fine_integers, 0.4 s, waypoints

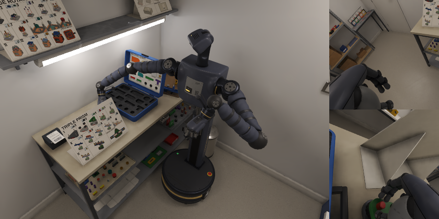R 397 -629 64, 5 5 -100, 59 81 7, 24, tips 15 28 124, 24 66 125, 6 66 125, -10 41 65, -22 39 58. L 437 201 386, 0 0 -100, -94 34 0, 21, tips 15 -29 125, 24 -65 125, 7 -65 125, -10 -41 66, -21 -39 60. Base. Camera 1126 556 1192, -61 -47 -64, -63 78 2
39672,-62861,6379,9646,29520,980,2353,1451,2765,12394,2358,6602,12527,645,6634,12542,-986,4064,6494,-2171,3941,5800,43703,20140,38588,17996,-25738,-76,2144,1475,-2889,12466,2392,-6518,12546,676,-6548,12500,-978,-4072,6572,-2106,-3930,5951,0,0,0

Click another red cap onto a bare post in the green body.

39550,-62795,9256,8778,29574,810,2348,1460,2732,12393,2357,6652,12527,648,6626,12545,-986,4071,6642,-2076,3941,5966,43698,20144,38591,17995,-25738,-74,2154,1461,-2843,12488,2406,-6562,12583,677,-6534,12493,-980,-4071,6573,-2169,-3939,5898,2,0,1
